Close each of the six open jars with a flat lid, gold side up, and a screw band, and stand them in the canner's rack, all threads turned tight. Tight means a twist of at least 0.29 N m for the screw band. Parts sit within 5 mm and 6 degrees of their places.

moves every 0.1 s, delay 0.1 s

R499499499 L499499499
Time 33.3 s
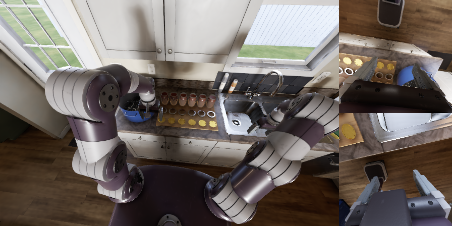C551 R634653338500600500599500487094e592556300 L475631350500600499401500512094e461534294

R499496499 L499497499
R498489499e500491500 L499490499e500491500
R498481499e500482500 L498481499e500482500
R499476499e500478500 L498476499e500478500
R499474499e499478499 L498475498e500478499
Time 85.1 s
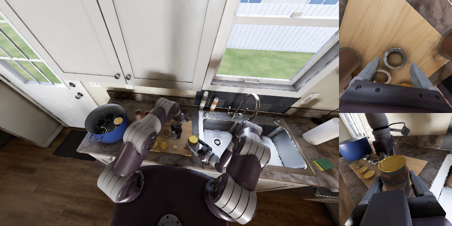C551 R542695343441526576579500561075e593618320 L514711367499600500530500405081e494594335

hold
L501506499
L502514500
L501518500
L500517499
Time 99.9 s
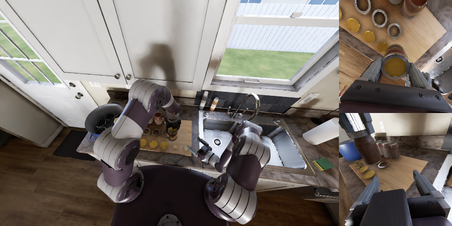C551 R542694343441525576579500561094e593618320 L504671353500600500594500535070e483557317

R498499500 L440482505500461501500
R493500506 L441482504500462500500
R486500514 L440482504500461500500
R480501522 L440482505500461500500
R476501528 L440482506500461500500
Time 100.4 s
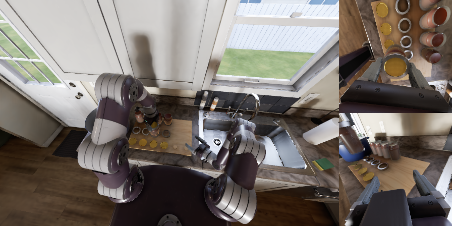C551 R538695348441525576579500561094e587617324 L469661357500600500539500592070e464550314

R474500530 L440481506500461500500
R474500530 L441482505500461500500
R475500529 L441484505501461501500
R476501529 L441486505501461501500
R476501529 L442488506500461500500
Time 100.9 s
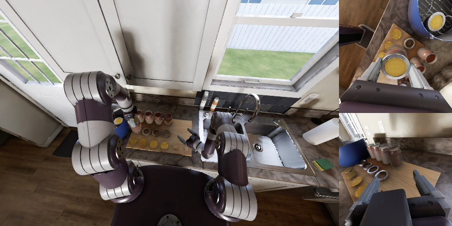C551 R525696365440525576579500562094e564615334 L438653361500600500467500595070e449547312

R476501529 L441491506500461500500
R476501530 L440494506501462501500
R477501529 L440496506501461501500
R481500523 L440497506501461501500
R487500515 L440497506501461501500
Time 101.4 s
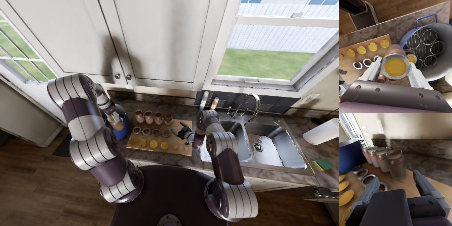C551 R511696382440525576579500561094e548614336 L405651364501600499413501549070e434552314

R495500507 L444500506500463501500
L452507505501468501500
L470522503501479501500
L488535501
L499542499500498500500
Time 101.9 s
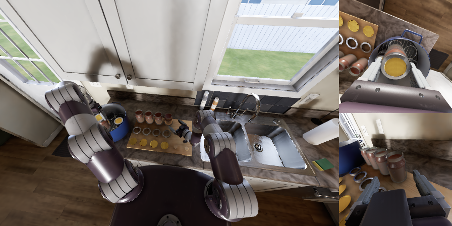C551 R509697385441525576579500561094e545614336 L381659368500600499400500497070e419564320

L502542499
L502535499
L501523499
L502510498
hold
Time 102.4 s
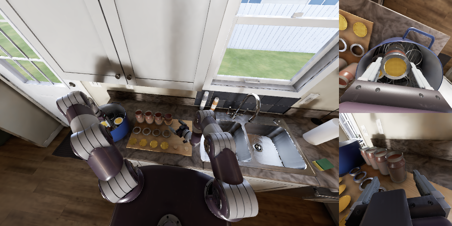C551 R509697385441525576579500561094e545614336 L381678368501600499400500496070e414576324

R501498498500500500500
hold
R501499499
hold
R502500499 L502496499
R504500499
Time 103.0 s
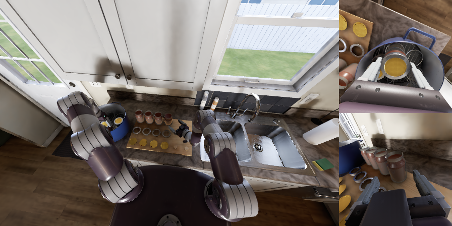C551 R509697385441526576579500561094e544614336 L381679368501600499400501496070e414577325

hold
hold
L502496499
hold
R498500501
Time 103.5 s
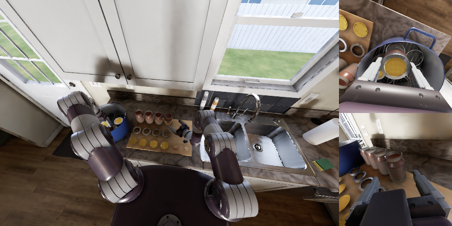C551 R510697385441526576579500561094e545614336 L381679368501600499400501496070e414577325

R493503508 L501498499
R488507516 L501502499
R484509521 L501506499
R483508521 L501510499
R486504517 L501512499
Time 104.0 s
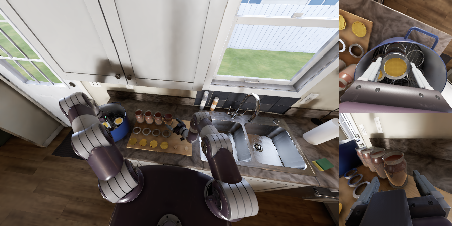C551 R503700393441525576579500561094e541618336 L381682368500600500400500496070e414578326

R489501515 L502514498
R491500512 L502516498
R493499509 L502516497
R497500504 L501511498
L501506498
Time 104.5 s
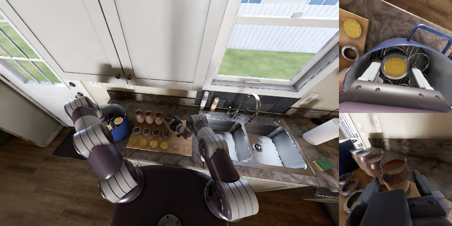C551 R497702401441525576579500561094e537622335 L381692368500600499400500496070e412585328

L502503499
L502501499
R501498498
L501500498
hold
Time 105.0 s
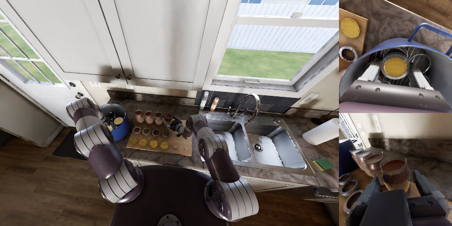C551 R497702401441525576579500561094e536622336 L381694368500600499400500496070e411588329

hold
R501499499500500500460 L501502498501500501511
R501499499500500500460
R501499499500500500460
R500499498500500500490
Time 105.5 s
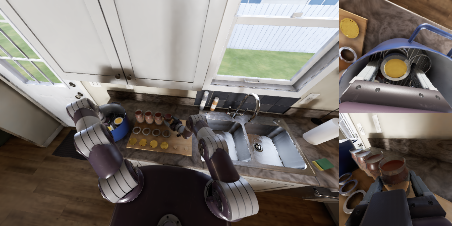C551 R497702401441526576579500561074e536622336 L381695368500600500400500496081e411588329

R500499498500500499490 L501494499
R500499498500500499490 L501484499
R501495498 L502473498
R501487498 L504464498
R504479494 L512462497500498500500
